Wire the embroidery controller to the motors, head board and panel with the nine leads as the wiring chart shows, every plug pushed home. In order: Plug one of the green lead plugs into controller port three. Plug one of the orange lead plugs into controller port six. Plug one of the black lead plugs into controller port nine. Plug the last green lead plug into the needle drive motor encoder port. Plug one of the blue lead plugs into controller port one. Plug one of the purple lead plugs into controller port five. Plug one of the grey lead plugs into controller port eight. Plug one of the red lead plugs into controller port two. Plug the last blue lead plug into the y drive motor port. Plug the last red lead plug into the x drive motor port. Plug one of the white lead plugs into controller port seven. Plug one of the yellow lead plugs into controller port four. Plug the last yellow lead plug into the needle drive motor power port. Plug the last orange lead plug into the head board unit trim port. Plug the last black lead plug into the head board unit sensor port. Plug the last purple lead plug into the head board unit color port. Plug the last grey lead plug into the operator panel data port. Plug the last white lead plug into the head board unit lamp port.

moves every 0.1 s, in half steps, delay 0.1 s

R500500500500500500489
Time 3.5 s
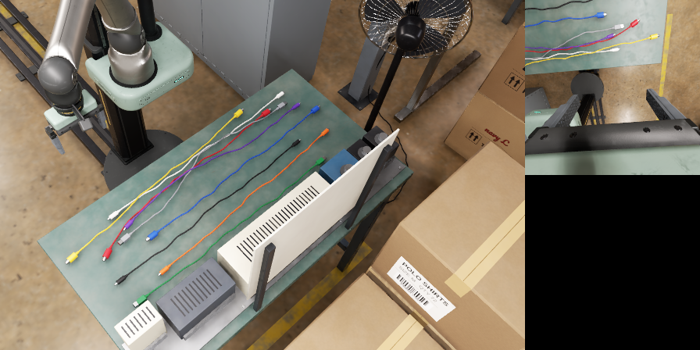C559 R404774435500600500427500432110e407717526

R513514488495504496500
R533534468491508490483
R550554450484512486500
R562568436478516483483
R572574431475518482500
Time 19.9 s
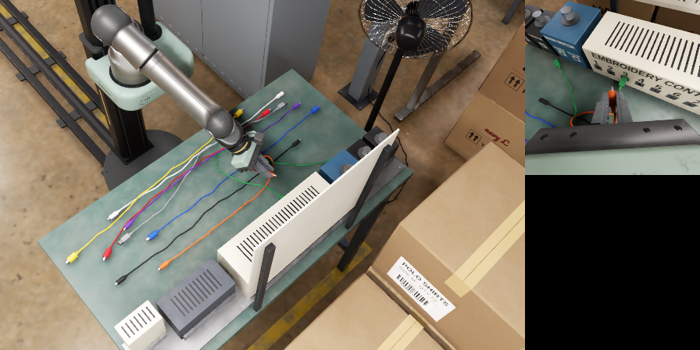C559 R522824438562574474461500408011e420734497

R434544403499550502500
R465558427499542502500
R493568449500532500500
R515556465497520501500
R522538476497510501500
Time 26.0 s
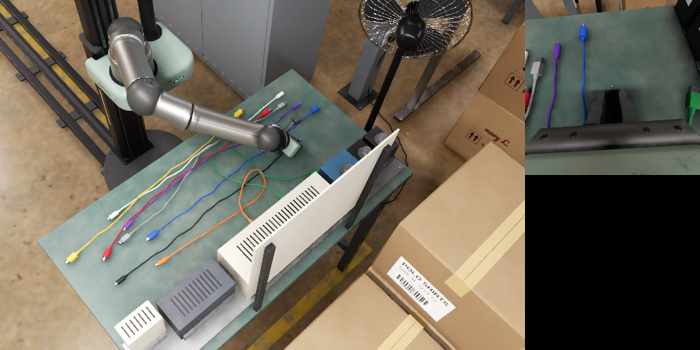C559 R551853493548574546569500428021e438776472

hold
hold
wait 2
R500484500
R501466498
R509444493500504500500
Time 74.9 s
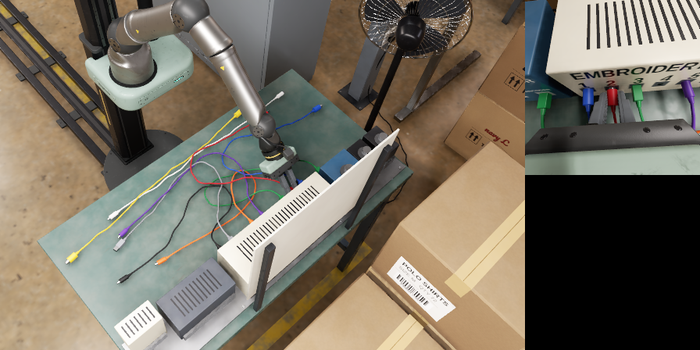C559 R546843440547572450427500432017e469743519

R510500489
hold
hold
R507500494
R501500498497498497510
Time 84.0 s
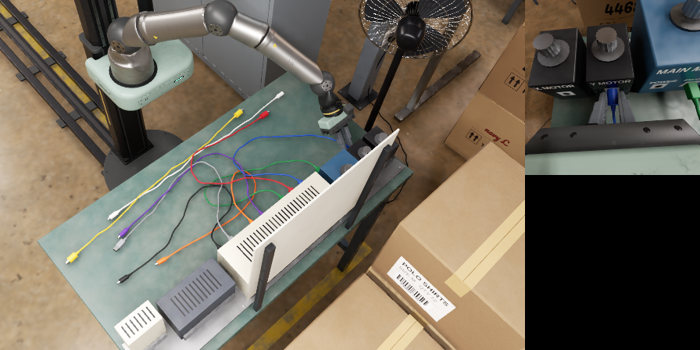C559 R591842483545575451427500432017e486757531

hold
R500502500
hold
R499496502
R492480510
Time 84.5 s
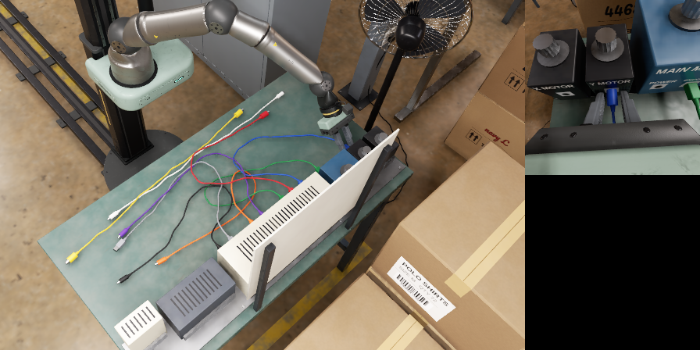C559 R591842482546573450427500432027e486757532

R482462519500496500500
R472456524500484500500
R465464525502470501500
R447474529502460501500
R429482536500452500500
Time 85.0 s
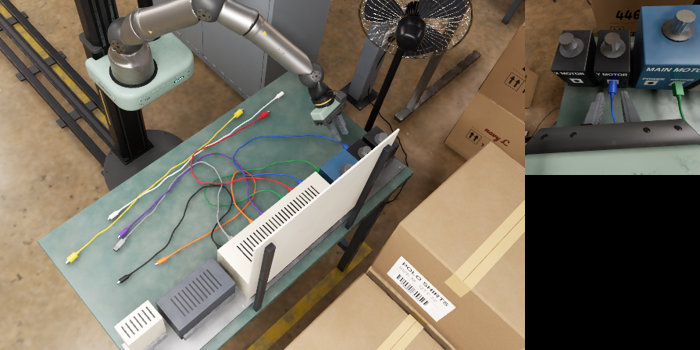C559 R582833489555574461442500418027e474742531

R418488538500450500500
R416496537501450503500
R421498535501454503500
R427498531502458501500
R431502532502458501500e411504407
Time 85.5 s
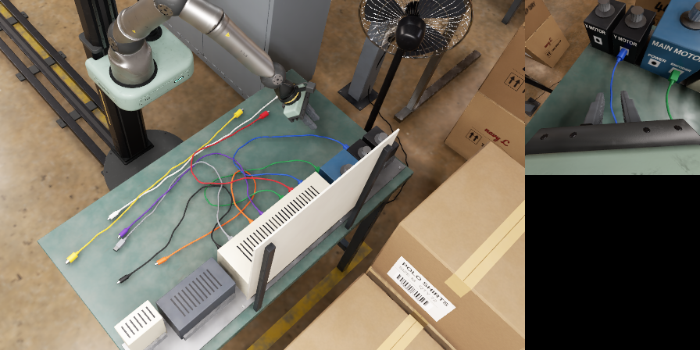C559 R560831499566574488483500401027e451732516

R429502529500458500500e408518402
R429502531502458501500e403534394
R422504531502456501500e392558383
R416506537502450501500e384586376
R414506536503448499500
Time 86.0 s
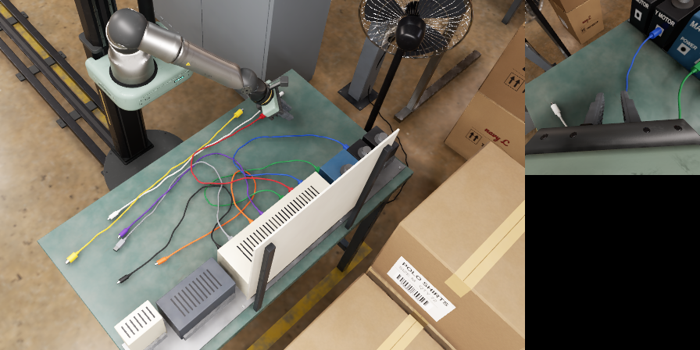C559 R539832508564575516525500403027e423743489

R417508535503448499500
R431514532501452498500
R447522529500458500500
R472534524502466501500
R494540517502472501500
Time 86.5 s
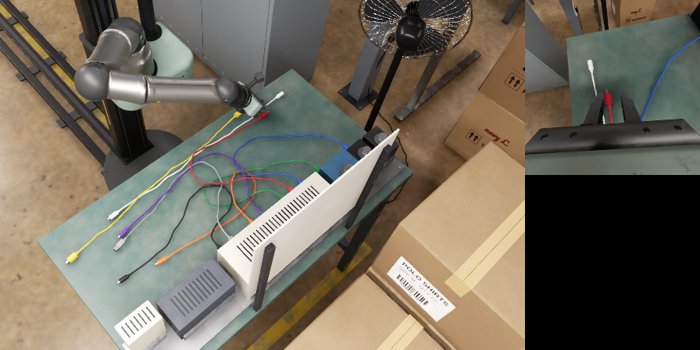C559 R522836516554574539560499420027e407764473

R503528510502484501500
R500510504
hold
hold
R505520504499502502500
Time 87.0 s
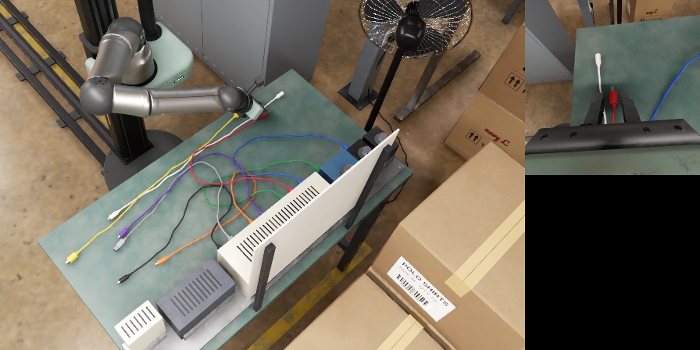C559 R522841518550574545567500426027e409773469

R509540510500504500500
R509544510500504500500
R503538503e516510497
R502528501e508510496
R500518500e505508498
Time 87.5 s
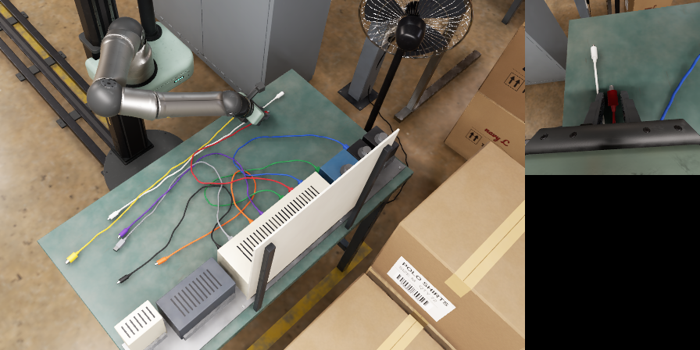C559 R524851520550574544565500424027e414775468

R500508500e503504499
hold
hold
R500500500500500500473
hold
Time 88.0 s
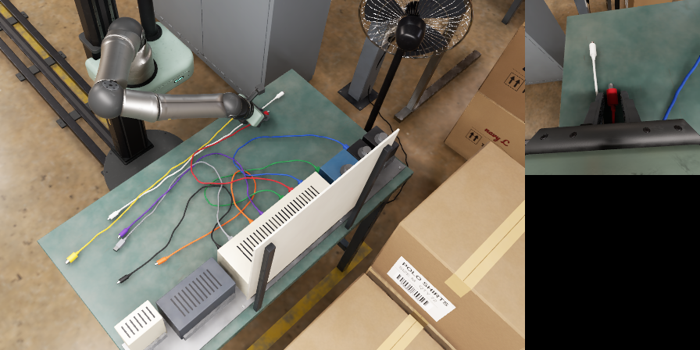C559 R524852520551574544565500424017e414776468

hold
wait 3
R500484500
R500466500500502500500
R508444496498512499500
R521430491500526500500
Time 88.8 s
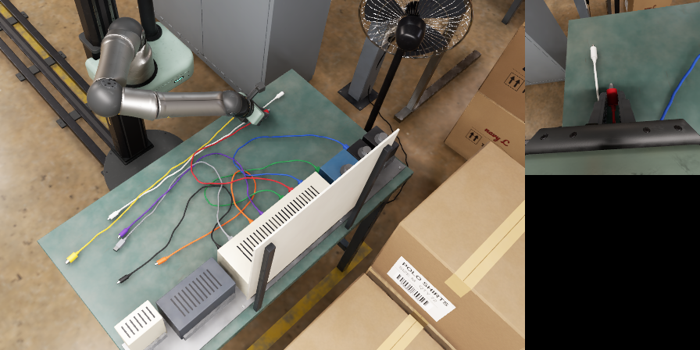C559 R524847519551574543564500423017e413770470

R552436487500540500500
R583454482500548500500
R604470483500552500500
R608478480500554500500e619394627
R596482482499548497500e608420628
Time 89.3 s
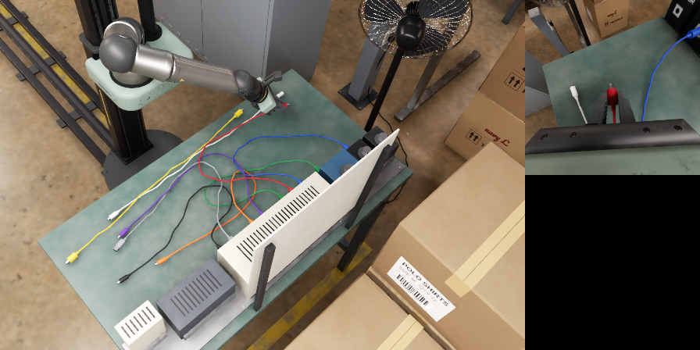C559 R544834515564575519527501404017e434740494

R583486484499542497500e596444621
R576490484498540499500e589464616
R574494485498540499500e585480610
R571496486498540499500
R576498484498540499500
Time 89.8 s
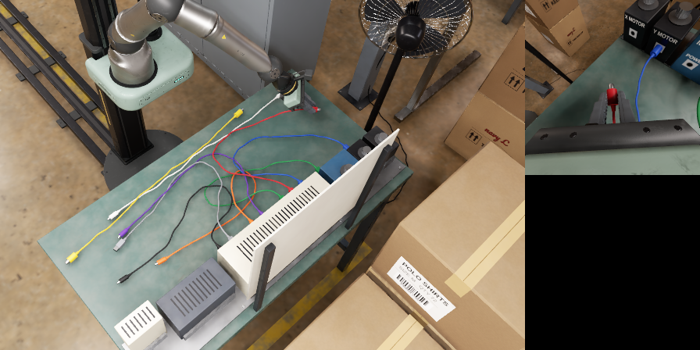C559 R566831511567574492488501401017e458732523

R588504481497546501500
R596510478497554501500
R598514478498556499500
R589524478498552499500
R569542474497544501500
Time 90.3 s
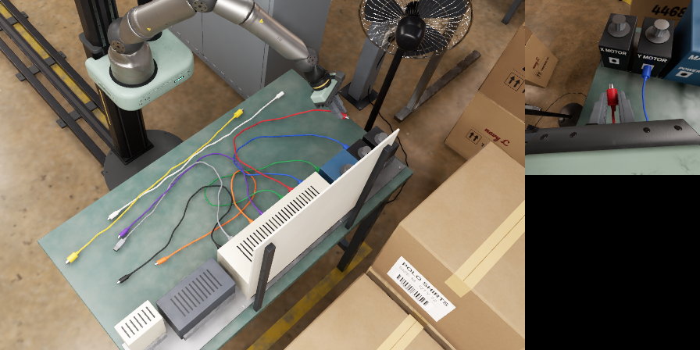C559 R591833506556574463444501417017e482748538

R551552472497534501500
R535546470498520499500
R520532473498510499500
R509514486
hold
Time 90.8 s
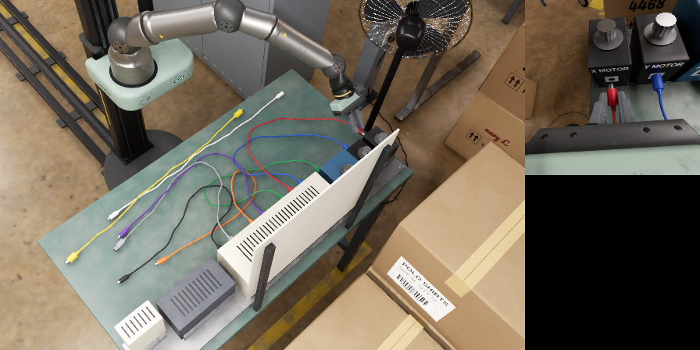C559 R602842499547573451427500432017e493764540

hold
hold
R500502500
R501502498
R504500495
R507500492
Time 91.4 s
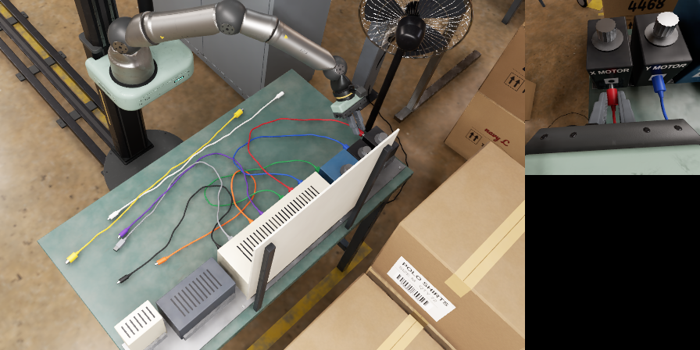C559 R603843499547573450427500431017e493764540

R510500491
R511500487
R517500483
R520500482
hold
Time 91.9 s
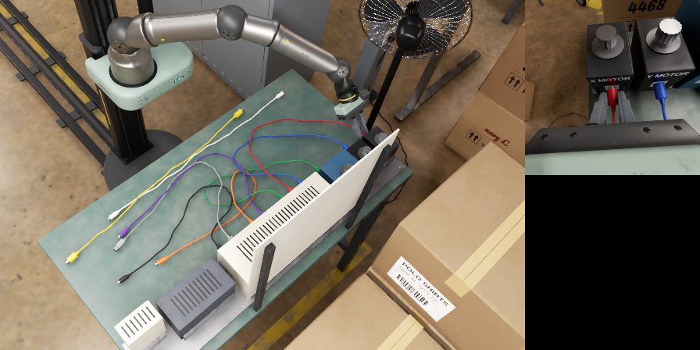C559 R605842496545574451427500432017e494769537

R510502491
hold
hold
R504500495
R501500498499500497510
hold
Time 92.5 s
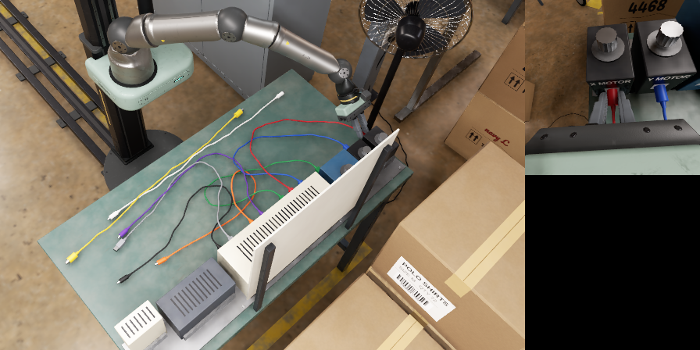C559 R606842496546574451427500432019e494768537

hold
hold
R499498504
R491480512
R482462519500498500500
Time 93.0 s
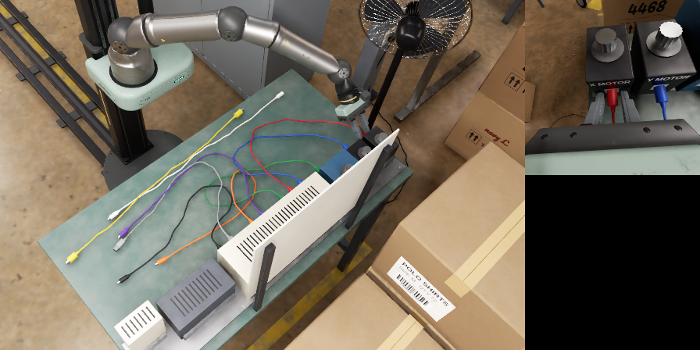C559 R605842496546574450427500432027e493766538

R472456524500484500500
R464464527500468500494e449424481
R446472536500456500500
R430482545499450502500
R417488550501448503500
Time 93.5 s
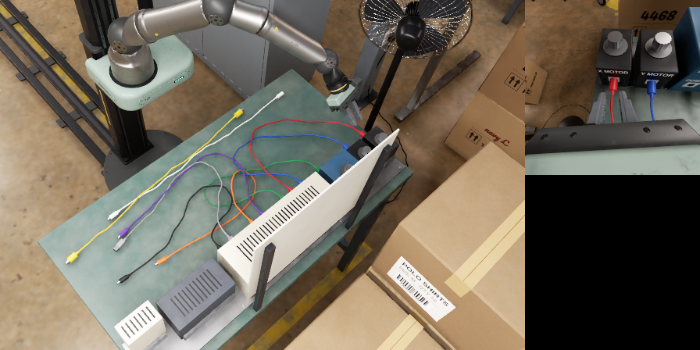C559 R594832505558573464447500415021e479745535

R413494551502448501500
R412496548502448501500
R410500552501446503500
R412502548501448503500
R415502550502448501500e416506392
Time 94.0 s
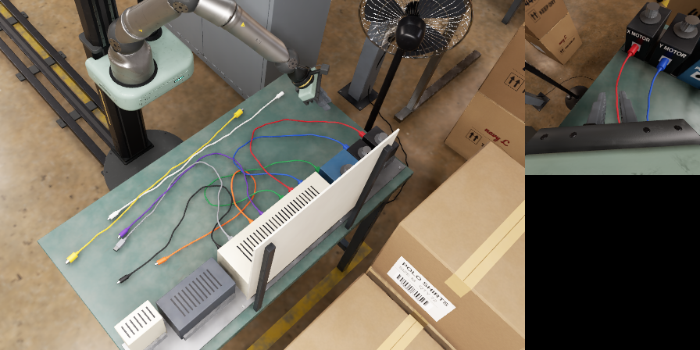C559 R570831519567574496494500400021e456733519

R415504550502448501500e416528381
R415506550502448501500e416554369
R417508546502448501500e418576365
R417510546502448501500e425594374
R428514544501450498500e443602394
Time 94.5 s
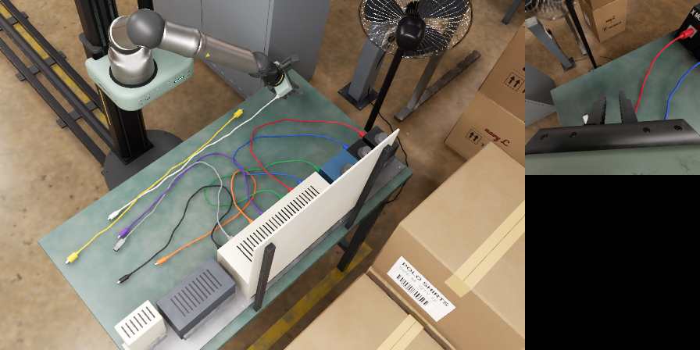C559 R546833533561575528542500409021e434747488

R443522539501454498500
R470534529502462501500
R492542521502470501500
R502532511502482501500
R500512504
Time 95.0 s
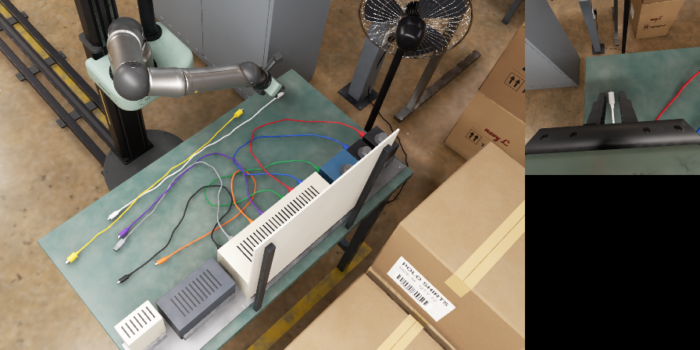C559 R536840541548574547570499429021e432767474

hold
hold
R505520504500504500500
R508540512500506500500
R508544512
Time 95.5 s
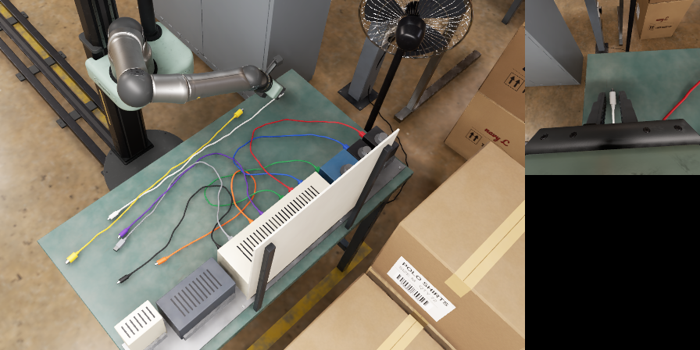C559 R537843542547574548571500430021e434769474

R505536504
R502528501
R500518500
R500508500
hold
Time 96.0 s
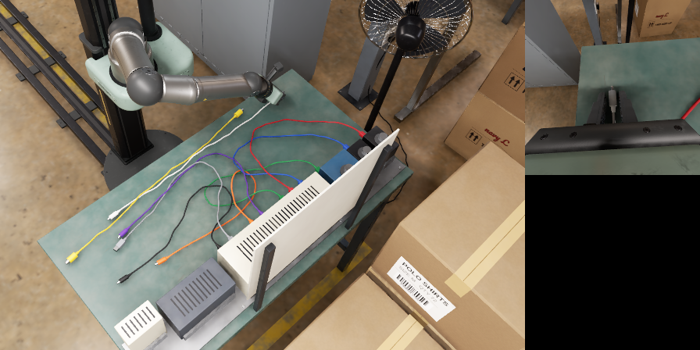C559 R538852543548574547570500429021e439770475

hold
R500500500500500500479
hold
hold
hold
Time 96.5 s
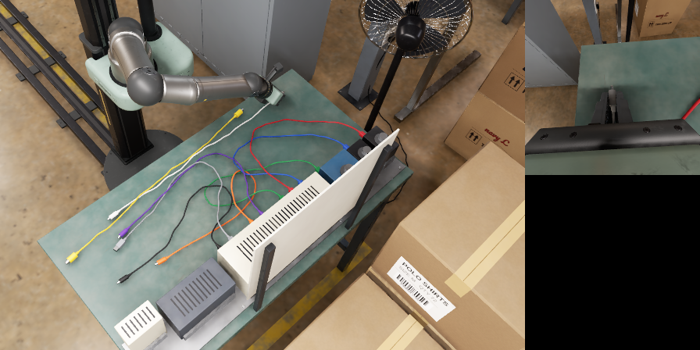C559 R538853543548574547570500429011e439770475

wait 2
R500484500
R501466498
R509444493499504502500
R519424484500510500500e482470508
R520410465500516500500e467462509
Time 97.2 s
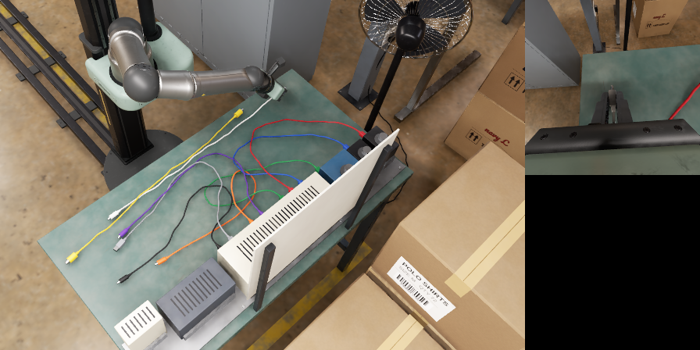C559 R540841541549574545567500426011e436765476

R510408440500524500500e451454512
R493424414501530498500
R477448395501534498500
R468468386500536500500
R462480384500536500500
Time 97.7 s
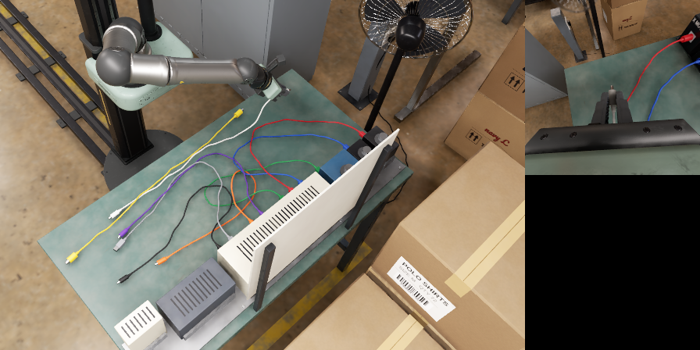C559 R537823517561574529543500410011e417753480

R459484380500536500500e427478513
R457486380500536500500e435482514
R459488380500536500500e444478520
R459492380500538500500e455476524
R457498380500538500500e464478523
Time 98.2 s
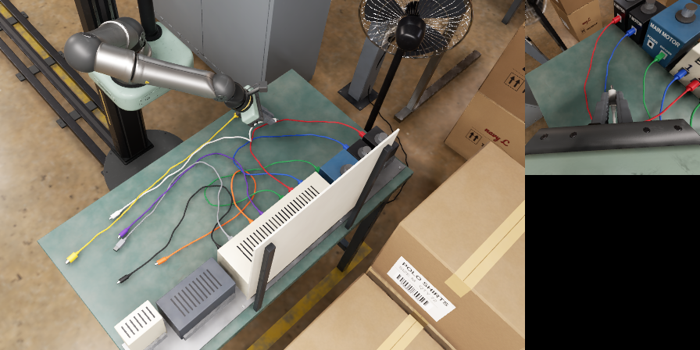C559 R526819487567574509513500401011e402748483

R458504378498538499500e475478523
R457510380498540499500e488478521
R457514380500540500500e499478519
R457518380500540500500e511478517
R457520380498540499500e520482514
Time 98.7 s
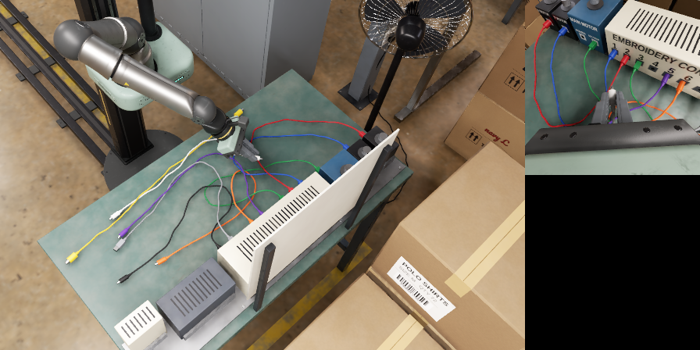C559 R513822450565574482472501404011e397742489

R456520382498540499500
R458524382500540500500
R462532384499542502500
R470544391499542502500
R491558420498536499500
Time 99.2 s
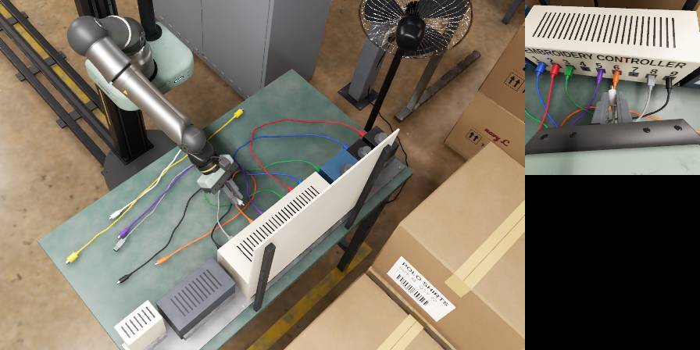C559 R503829420555574460441501419011e405741490

R508566450498526499500
R521548467497516501500
R520530475499510502500
R513518488
hold
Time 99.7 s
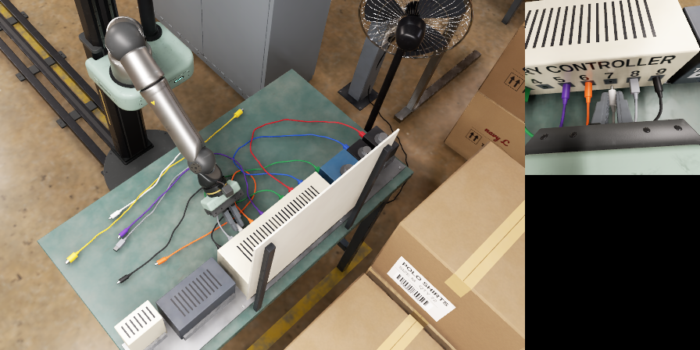C559 R505842408546573450427500432011e428744489

hold
hold
hold
R501502503
hold
R502500501
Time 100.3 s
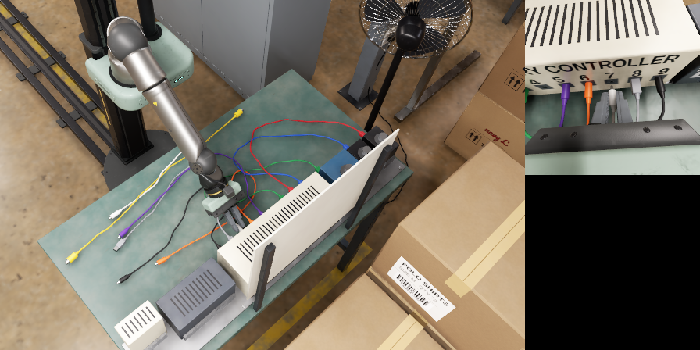C559 R506843408547573450427500432011e429744489

hold
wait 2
R503500497
R505500493
R508500490
R510500489
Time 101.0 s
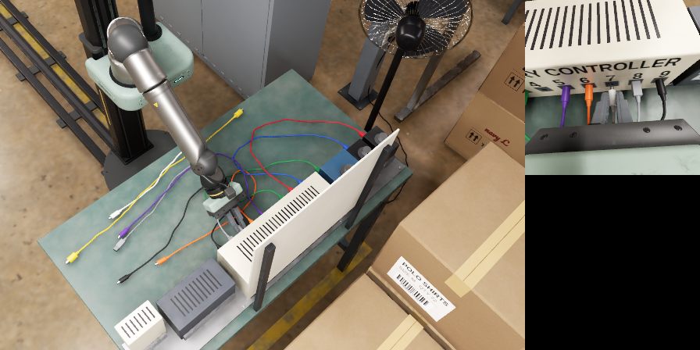C559 R507842407546573450427500432011e429745488

R514500486
R517502483
R516502485
hold
hold
